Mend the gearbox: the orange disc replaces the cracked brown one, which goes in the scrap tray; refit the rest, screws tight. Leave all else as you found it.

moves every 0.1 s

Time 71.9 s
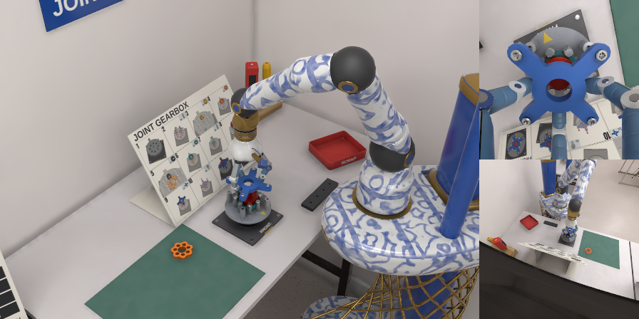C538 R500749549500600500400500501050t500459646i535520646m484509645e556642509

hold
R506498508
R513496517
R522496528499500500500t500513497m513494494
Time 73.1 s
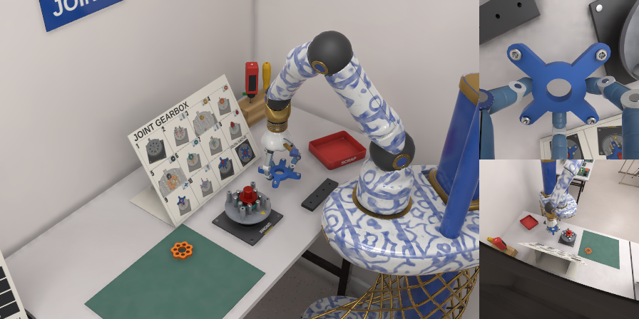C538 R524767579502600497400502500050t500459646i535520646m484509645e547643529

R509544511i485489495m512493494e469523523
R507537508500501500500e475521520
R504527504
R502519501500500500500
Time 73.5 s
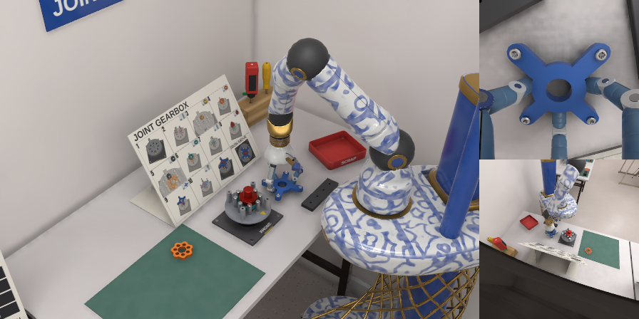C538 R527781582502600497400502501050t500459646i535520646m484509645e536651538

R501514500
R500507499
R500506499i483491496m513493494
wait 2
Rt500507499i491495499m507496497
Rt500499500i500500501m501500500
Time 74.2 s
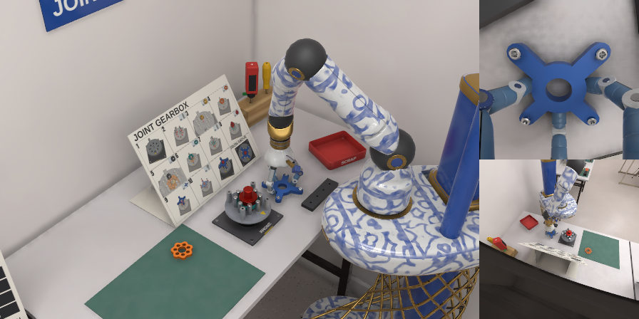C538 R527783582502600497400502501050t500459646i535520645m485509644e535653540

Ri501500500m499500500
Rt500498500i502501500m498501500
Rt500498500i503501500
Rt500497500i503502501m497502501
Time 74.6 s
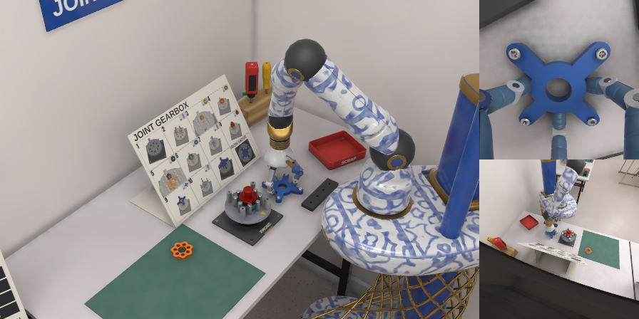C538 R527783582502600497400502501052t500458646i536520644m484509643e534653539

Rt500490501i510506502m485509503
Rt500487501i513508502m474515503
Rt500486501i515509503m466520502
Rt500489501i516510503m465520501
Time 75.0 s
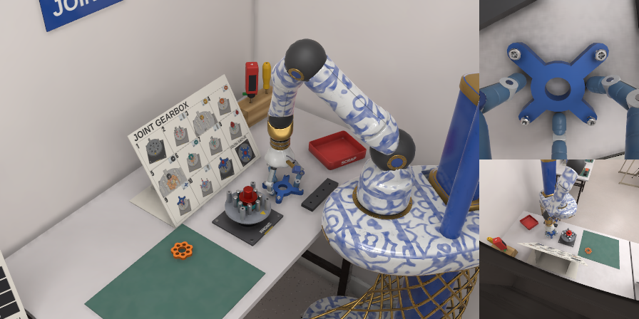C538 R527783582502600497400502501066t500449646i538522645m477514643e535653540

Rt500497500i516509502m467519500
Rt500505500i514508501m471516499
Rt500508500i513507501m478513500
Rt500508500i511506500m485509500
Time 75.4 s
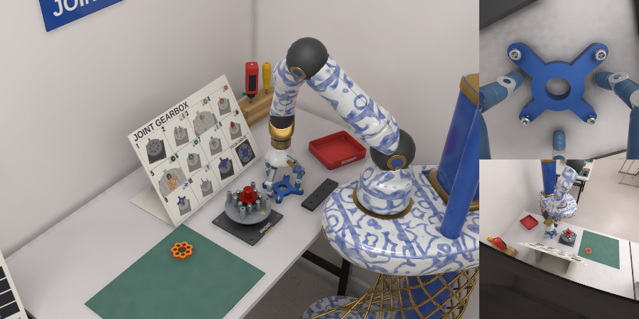C538 R527782582500600497400501501097t500447647i547527647m446531643e535652540

Rt500505500m493504501
Rt500502500i505503500m498501502
Rt500502500i495497500m511494503
Ri490494500m515491503
